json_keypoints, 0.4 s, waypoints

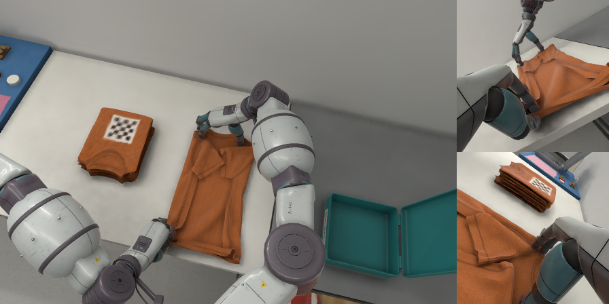R 889 -317 20, -1 2 -100, 8 100 2, 107, tips 22 -7 153, 30 121 155, 6 120 154. L 521 -223 32, 22 -14 -97, -97 10 -24, 0, tips 23 -53 151, 30 -72 154, 6 -70 153. Base. Camera 311 -360 986, 48 1 -88, 15 -99 7
{"right": {"points": [889.4, -319.7, 140.3, 883.5, -380.7, 19.0, 893.6, -253.7, 21.6], "thumb": [21.8, -7.4, 152.7], "index": [29.9, 120.7, 155.2], "middle": [6.3, 120.0, 154.3]}, "left": {"points": [494.4, -206.2, 148.0, 511.2, -221.9, 29.8, 530.5, -223.9, 34.5], "thumb": [22.7, -52.6, 150.7], "index": [29.6, -72.2, 154.1], "middle": [5.6, -70.0, 152.8]}, "base": [0.0, 0.0, 0.000]}

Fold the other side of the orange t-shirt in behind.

{"right": {"points": [889.8, -319.2, 136.5, 883.9, -379.6, 15.4, 893.7, -254.5, 17.7], "thumb": [21.1, -5.8, 153.0], "index": [29.8, 120.2, 155.1]}, "left": {"points": [494.4, -206.7, 150.3, 499.9, -221.1, 30.4, 529.5, -224.6, 36.0], "thumb": [21.7, -39.2, 153.0], "index": [29.8, -77.0, 154.2], "middle": [5.4, -76.6, 154.4]}, "base": [0.0, -0.1, 0.000]}
